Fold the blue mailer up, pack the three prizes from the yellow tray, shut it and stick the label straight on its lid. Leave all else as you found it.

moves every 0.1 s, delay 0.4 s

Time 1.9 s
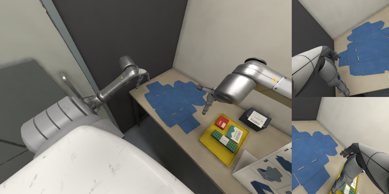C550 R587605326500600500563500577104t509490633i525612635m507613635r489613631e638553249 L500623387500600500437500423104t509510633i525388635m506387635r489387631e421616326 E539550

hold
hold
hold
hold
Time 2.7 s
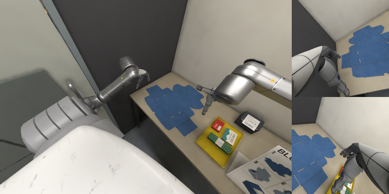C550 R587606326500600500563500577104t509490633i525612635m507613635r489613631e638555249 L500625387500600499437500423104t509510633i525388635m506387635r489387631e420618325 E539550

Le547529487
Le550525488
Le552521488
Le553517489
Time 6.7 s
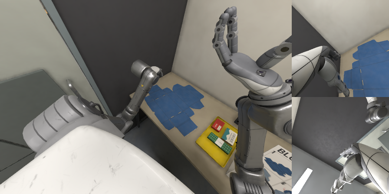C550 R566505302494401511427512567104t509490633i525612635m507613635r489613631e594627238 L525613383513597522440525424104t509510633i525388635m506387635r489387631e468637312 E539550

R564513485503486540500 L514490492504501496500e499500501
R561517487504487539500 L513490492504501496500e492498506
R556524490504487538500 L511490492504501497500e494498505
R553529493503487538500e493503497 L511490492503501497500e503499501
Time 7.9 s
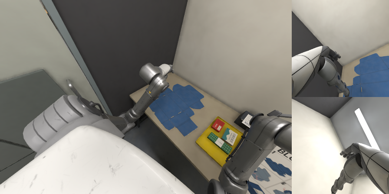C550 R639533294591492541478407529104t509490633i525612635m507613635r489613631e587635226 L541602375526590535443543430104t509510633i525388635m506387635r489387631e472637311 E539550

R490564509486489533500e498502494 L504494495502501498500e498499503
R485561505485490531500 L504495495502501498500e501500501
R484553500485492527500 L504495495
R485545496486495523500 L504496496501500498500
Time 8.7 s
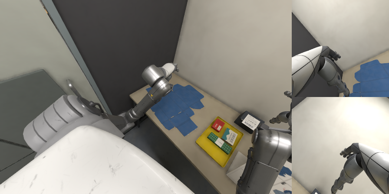C550 R638586302545575549545434560104t509490633i525612635m507613635r489613631e591637216 L546597372531587539445549433104t509510633i525388635m506387635r489387631e472636313 E539550

hold
hold
hold
hold
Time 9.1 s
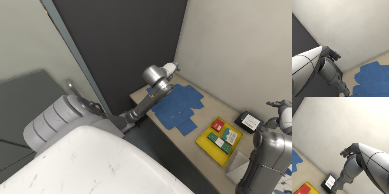C550 R635594300533584542552446566104t509490633i525612635m507613635r489613631e590637216 L548596371532586539445551434104t509510633i525388635m506387635r489387631e472636313 E539550

L499498499
L499498498
hold
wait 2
B498501495
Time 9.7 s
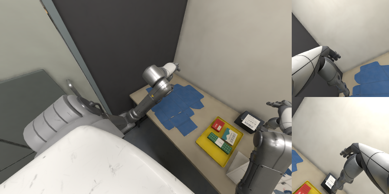C550 R635594300533584542552446566104t509490633i525612635m507613635r489613631e591637216 L547596371532586539445551434104t509510633i525388635m506387635r489387631e472636313 E539550

B493505481
R499498498 B486510462
R497497497500500500500 L497498498 B480513448
R497497497 B478514442
B480513447
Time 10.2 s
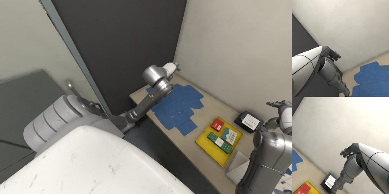C550 R635594300533584542552446566104t509490633i525612635m507613635r489613631e590637216 L547596370532586539445551434104t509510633i525388635m506387635r489387631e472636312 E539550

B485510461
B493505480
hold
hold
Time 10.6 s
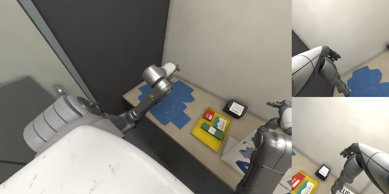C550 R635593300533584542552446566104t509490633i525612635m507613635r489613631e591637217 L547595371532586540445551434104t509510633i525388635m507387635r489387631e473637314 E539550

hold
hold
hold
hold
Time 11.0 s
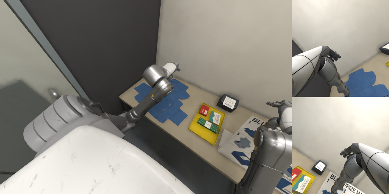C550 R635594300533585542553447566104t509490633i525612635m507613635r489613631e591637216 L548596371532586539445551434104t509510633i525388635m506387635r489387631e472636313 E539550

hold
hold
hold
hold
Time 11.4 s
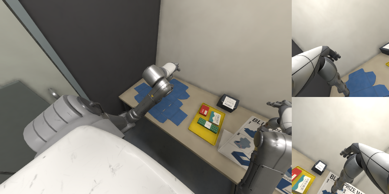C550 R635594300533584542552446566104t509490633i525612635m507613635r489613631e591637217 L547596371532586539445551434104t509510633i525388635m506387635r489387631e472636313 E539550

R491507507498501502500e507497498 L494507508498501502500
R483517516495501504500e505497502 L488516518496501504500
R475526525493502507500e504497508 L482525528493501506500
R470530529492502508500e503496512 L479530532492502507500
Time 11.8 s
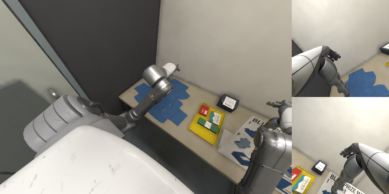C550 R635594300533584542552446566104t509490633i525612635m507613635r489613631e591637216 L547596371532586539445551434104t509510633i525388635m506387635r489387631e472636313 E539550

R468533531491502509500e508493513 L477532535491502508500
R468534531490502509500e503493518 L477532535491502508500
R469534530490502509500e504492520 L478532535492502509500
R469533530491502509500e506490521 L478532535492502509500
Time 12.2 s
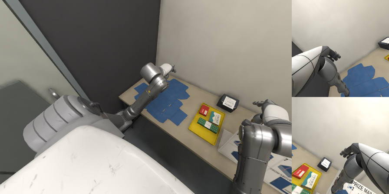C550 R626604309527590534558457569104t509490633i525612635m507613635r489613631e593635219 L541606380526591531440540431104t509510633i525388635m507387635r489387631e465635316 E539550

R470533530491502509500e507489522 L478532535492502508500
R469534530491502509500e509487524 L479532535491502508500
R469534530491502509500e513483525 L479532535492502508500
R469533530491502509500e516479527 L478532535492502509500
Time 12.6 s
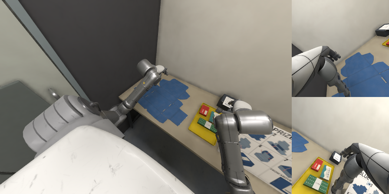C550 R613618321517597520565474571104t509490633i525612635m507613635r489613631e595632226 L532620395515597518433523429104t509510633i525388635m506387635r489387631e457631323 E539550

R470533530492502509500e514476529 L478532534492502509500
R470533530492502510500e511474532 L479532534492502508500
R470534530492502510500e507473534 L479532535492502508500
R469534530491502510500e501473537 L479533535492502508500
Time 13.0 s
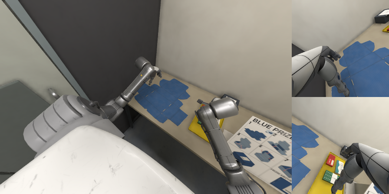C550 R600633333505600506570492571104t509490633i525612635m507613635r489613631e599625236 L523634409503600505429506430104t509510633i525388635m506387635r489387631e453625330 E539550

R470533530492502509500e487479537 L480532534492502508500
R471531529492502509500e475486535 L480531532493501508500
R475526524494502508500 L484525527495501507500
R480520518496501506500 L488519520496501506500
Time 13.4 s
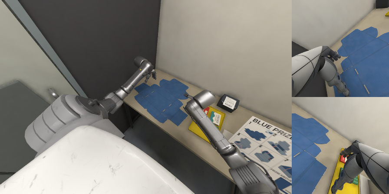C550 R587648346492599493572510569104t509490633i525612635m507613635r489613631e602615249 L513648423492599492427489432104t509510633i525388635m506387635r489387631e454617340 E539550

R489510509498501503500 L494509509
hold
L500498498
R499498498
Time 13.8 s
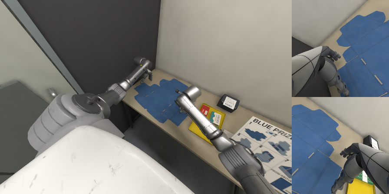C550 R577659355482597483572525565104t509490633i525612635m507613635r489613631e592611261 L506659434482597482428475435104t509510633i525388635m506387635r489387631e461607348 E539550

hold
hold
hold
hold
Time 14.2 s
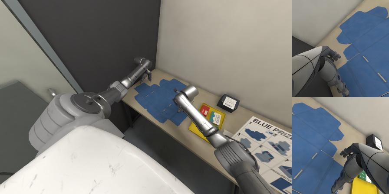C550 R576660356481597482572526564104t509490633i525612635m507613635r489613631e591610262 L505660436481597483428474435104t509510633i525388635m506387635r489387631e462607349 E539550

L501497497
hold
hold
hold
R499509499 L499508497
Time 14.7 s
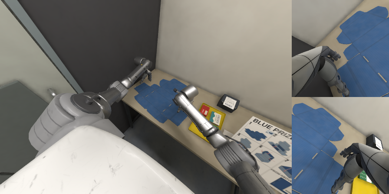C550 R576660356481597483572526564104t509490633i525612635m507613635r489613631e591610262 L506660436481597483428474435104t509510633i525388635m506387635r489387631e462607349 E539550

R499518498 L499517497500501500500
R498524497500499501500 L498524497
R499523498 L498523497
R499521498 L498520497
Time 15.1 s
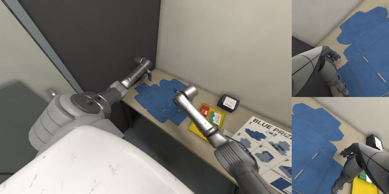C550 R576661357481597483572526564104t509490633i525612635m507613635r489613631e590611262 L506661435481597483428474435104t509510633i525388635m506387635r489387631e462607349 E539550

R499515497 L498514497
R496507498 L499506494
R492501498 L499501490
R489500498 L499500488
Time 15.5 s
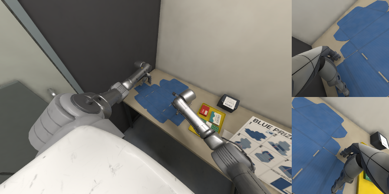C550 R575671356480596482571527565104t509490633i525612635m507613635r489613631e588613261 L505671435481597482428474436104t509510633i525388635m506387635r489387631e463608348 E539550

R489500498 L499500488
R491500493500501501500 L498500487
R492500486 L497500485499501501500
R490500477500502501500e504511486 L495500480499502501500
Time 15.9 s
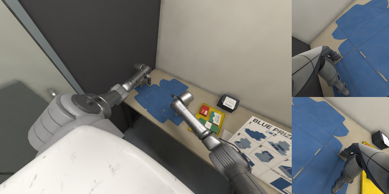C550 R573673356481597483572526565104t509490633i525612635m506613635r489613631e586614261 L504672433481597483428475436104t509510633i525388635m506387635r489387631e461611346 E539550

R486500471500503501500m500498501e504514482 L494500476499503501500m501502501
R484500468500503500500e501515481 L492500474499504500500
R483500468499503500500e499515481 L492500475499504500500
R483500468499503501500 L491500475499503500500i501501500
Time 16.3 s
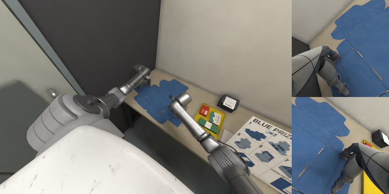C550 R569673352480597484573526564104t509490633i524613635m507614635r489613631e586617257 L503672427481597484427475437104t509510633i524387635m506386635r489387631e457615342 E539550

R484500468 L491500474499502501500
R487501468499501501500m500499500 L490500470
R490501469 L489500467m500501500
R494501471499498501500 L489500466498499500500
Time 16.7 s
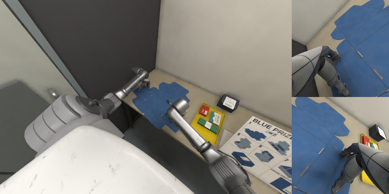C550 R562672340480597485576525560104t509490633i525613635m507613636r489613631e587624249 L500672418480597485424475440104t509510633i524388635m507387636r489387631e449621335 E539550

R499501474499496501500 L489500466498497500500
R504501476498495500500e513503484 L490499466499495501500
R507501478498494500500e515501485 L491499466499494501500
R509500481499493501500i500499500m499499500e516500485 L492499466499494500500i501501500
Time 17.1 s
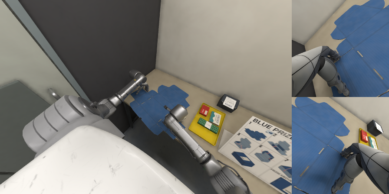C550 R558673328480597485576525560104t509490633i525613635m507613635r489613631e587630240 L496673407480597485424475440104t509510633i524388635m507388635r489387631e441626327 E539550

R510500482499493501500e516499485 L492499466499493500500m500499500
R511500484499494501500 L493499467499493500500i501502501
R511500486499494501500 L494499469499494501500i501505502
R510500489499494501500 L495500474499495501500i500501501
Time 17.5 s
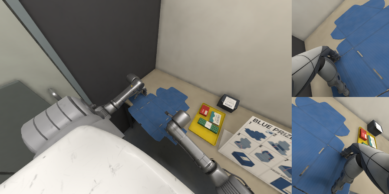C550 R560673320481597483570525567104t509490633i525612635m507613635r489613631e592631233 L492672393481597483429475434104t509510633i525388635m507388635r489387631e434631315 E539550

R508501490500495500500 L497500479499495500500i500499500m500501500
R506501493500497500500 L498500484499496500500i499497499
R505499495499498500500 L498498489
R505490498499498500500 L500489498m500502500
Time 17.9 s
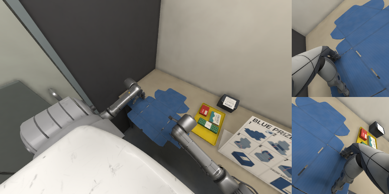C550 R564673315482597481564526572104t509490633i525612635m506612635r489613631e598630228 L489672382483597481435475428104t509510633i526391636m507386635r489387631e431635305 E539550

R504481500500498500500m500501501 L502480508500502501500e505496515
R498481502501495501500i500501500m500501500 L503475516500508501500
R491488501502491501500 L502477519500515501500
R481494502503484500500 L501480522499520502500m500499500
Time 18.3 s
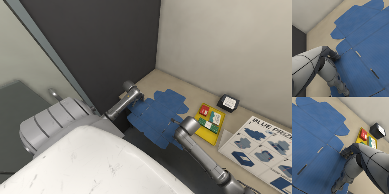C550 R566672313484597480561526575104t509490633i525612635m506612635r489613631e600629226 L489671377483597480438474426104t509510633i525390636m506387635r489387631e430635302 E539550

R473498502504478500500 L500482522500523502500
R469500502505475501500e507493506 L499483522500525502500
R468501501506474501500 L499485522500525501500
R468501501506474501500 L500487522500524501500
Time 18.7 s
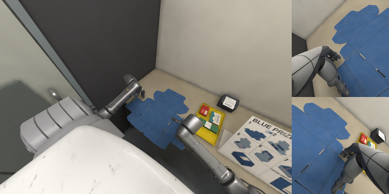C550 R563666314486597481551524583104t509490633i525613635m506613635r489613631e602628227 L489663385478596483426473439104t509510633i524390636m506388635r489387631e429630313 E539550

R467501502505473501500 L500490522500524502500
R467501502505473502500 L499493521500524502500
R467501502506473502500 L499495521500524502500
R468501502506474501500 L499498522500524501500e513482525
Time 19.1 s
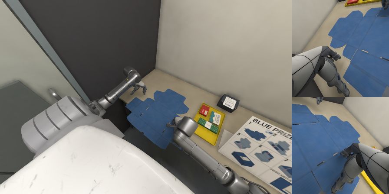C550 R551667316492598484518517597104t509490633i525613635m506613635r489613631e604625230 L489657395471595492410470468104t509510633i524390636m506387635r489387631e428621327 E539550

R468501501506474501500 L500500521500525502500e516483524
R468501501505473501500 L500502521500525502500e517483523
R468501502505473502500 L499503521500524502500
R468501502506474502500e501484524 L499504521500524501500
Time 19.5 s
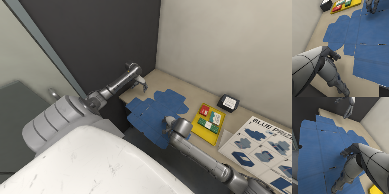C550 R537668317497599489480510598104t509490633i525613635m506613635r489613631e605623234 L488655405468595502405468500104t509510633i524390636m506387635r489387631e431612337 E539550

R468501502506474502500e499483525 L499505521500525502500
R469500501505474501500 L498504521500524502500
R473500501504477501500 L498503519500522502500
R483500501503486501500 L499501511501514501500
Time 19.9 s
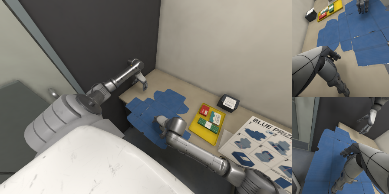C550 R524668318499600495446503584104t509490633i525613635m506613635r489613631e606618242 L488657414468594513412466533104t509510633i524390636m506387635r489387631e437605346 E539550

hold
R499499498 L500498498
hold
hold
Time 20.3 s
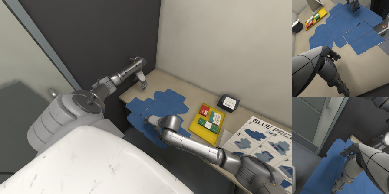C550 R514669319499600501423499564104t509490633i525613635m506613635r489613631e605612251 L487659422471593521426464557104t509510633i524390636m506387635r489387631e445599352 E539550

hold
hold
hold
Lt501492501i501494498m500514501r500510501
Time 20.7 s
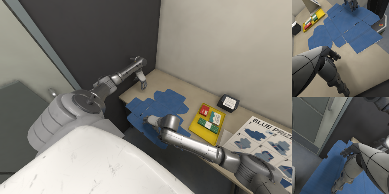C550 R514669320498600501423498564104t509490633i525613635m506613635r489613631e605612251 L487659423471593522426463557104t509510633i524390636m506387635r489387631e445599352 E539550

Lt503482503r500514502
Lt505469504i501494498m501512502r499514502
Lt505468501i500494498m501514499r497514501
Lt506466497i500494498m499514499r496514500
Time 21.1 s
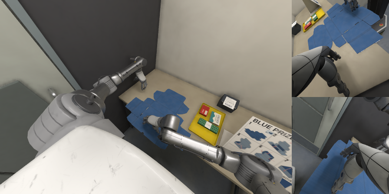C550 R514669320498600501423498564104t509490633i525613635m506613635r489613631e605612251 L488659422471593522426463557103t509508633i525389635m506390635r489389632e445599352 E539550

Lt506467493i500494498m498514499r496514500
Lt506468489i501494497m498513497r498514499
Lt506470485i501495497m499513496r500513498
Lt506473482i501494497m500513496r501513497
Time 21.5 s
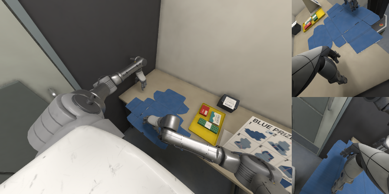C550 R514669320498600501423498564104t509490633i525613635m506613635r489613631e605612251 L487659422471593522426463557060t515472636i525382633m507410635r486408633e445599352 E539550

Lt506476479i500494497m500512495r502513497
Lt506479477i500494497m500512495r502512496
Lt504484480i500495497m500511494r502512495
R500500499 L500500499i501495497m500511494r501512495
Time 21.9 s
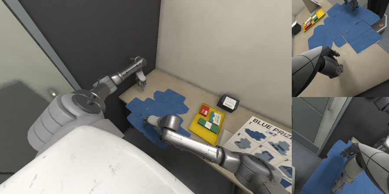C550 R514669320498600501423498564104t509490633i525613635m506613635r489613631e605612251 L488659422471593522426463557015t522433620i526378631m505426632r484426631e445599352 E539550

R497507501 L501505499500501500500t501496495i501495497m500511493r501511494
R495514502 L502512499i501495497m500510493r501511494
R496516502 L503517500500501499500i500495496m500509492r502510493
R498513501 L503519500500502499500i500495497m501509492r502510493
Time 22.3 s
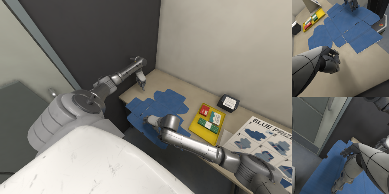C550 R514669320498600501423498564104t509490633i525613635m506613635r489613631e605612251 L487659423471593522426463557000t528411596i526372628m505441625r487441626e445599352 E539550

R499511500501501500500 L503519500i500495497m500508492r501509492
R499510499 L503518500500502500500m500508491r501509492
R500510499 L503515500i501495496m500507491r501508491
R500511499 L504513498499501499500i501495496m500507491r501508491
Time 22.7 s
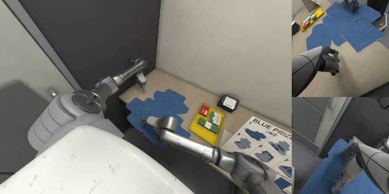C550 R512675321498600501423498564104t509490633i525613635m506613635r489613631e601614251 L489666423472593522427464558000t529410595i527368625m505453615r489455618e449600352 E539550

L510512492497501496500i500495496m500506491r501507491
L518511484495501493500i500495496m500505491r501507490
R500500499 L523513479493500491500i500496495m500505490r501506490
L524514478493500491500i500496496m501504491r501505490
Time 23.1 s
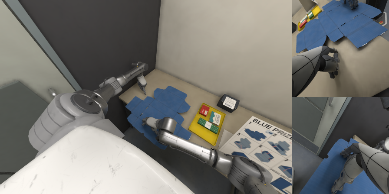C550 R512680321498600502423497564104t509490633i525613635m506613635r489613631e600617249 L490673424473594522428465560000t529410595i528361621m505463604r490465607e454601353 E539550

L525513478493500491500i500496495m501502492r501503492
L524512478493500492500i501492492m500500495r500501494
L520510481494500493500i502491490m500499495r500500495
R501498499 L515507486496500495500i502491489m500499496r500500496
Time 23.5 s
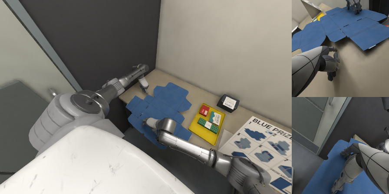C550 R512680321498600502423497564104t509490633i525613635m506613635r489613631e599617249 L498678417485598512425481563000t529410595i528355614m506469592r491474594e458603352 E539550

R501489500m501499501 L507502492i502493491m500498496r500499496
R502480502 L503499496i500498498m500498496r500499496
R503475503499501500500 Li500502503r500499496
R506478505499502500500 Li499504506m500498496r500499496
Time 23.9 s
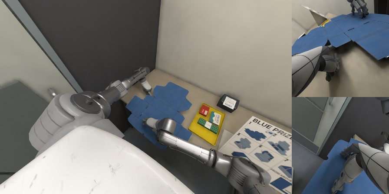C550 R512680321498600502423497564104t509490633i525613635m506613635r489614631e599617249 L507683410495600504424494565000t529410595i529344603m506469585r491474587e462606350 E539550

R511485511500503500500m499501499 Li498505507r500499496
R517491517500505500500 Li498506507m500498496r500498497
R525494526500507500500 Lm500498496r500498497
R530496532500509500500 Li500498497r500498497
